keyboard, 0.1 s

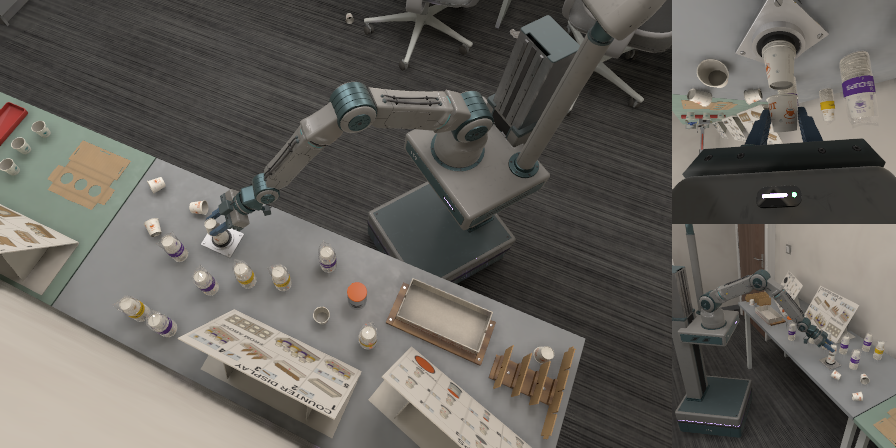R -423 1329 593, -79 55 -25, 30 0 -95, 39. Base. Camera 1443, -4 91 41, 100 4 0

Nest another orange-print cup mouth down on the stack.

> f4 w1 x1
